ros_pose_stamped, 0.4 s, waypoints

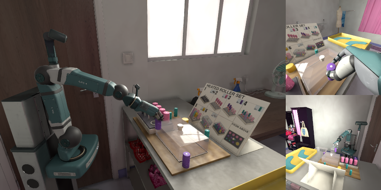R 530 27 178, 42 48 -77, 75 -66 0, 15, tips 15 26 124, 15 68 125, 7 44 65. Base. Camera 501 -704 550, -6 95 -32, 100 5 -2
pose: {position: {x: 0.5301, y: 0.0271, z: 0.1779}, orientation: {x: -0.857, y: -0.388, z: -0.310, w: 0.139}}
gripper: {position: 0.0145}
thumb: {thumb_x: 0.0152, thumb_y: 0.0263, thumb_z: 0.1237}
index: {index_x: 0.0148, index_y: 0.0675, index_z: 0.1247}
middle: {middle_x: 0.0065, middle_y: 0.0440, middle_z: 0.0645}
base: {forward: 0.0000, left: 0.0000, turn_left: 0.000}

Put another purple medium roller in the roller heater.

pose: {position: {x: 0.5146, y: 0.1264, z: 0.1979}, orientation: {x: -0.811, y: -0.473, z: -0.295, w: 0.175}}
gripper: {position: 0.0000}
thumb: {thumb_x: 0.0158, thumb_y: 0.0378, thumb_z: 0.1209}
index: {index_x: 0.0164, index_y: 0.0569, index_z: 0.1220}
middle: {middle_x: 0.0065, middle_y: 0.0449, middle_z: 0.0633}
base: {forward: -0.0003, left: 0.0000, turn_left: 0.000}
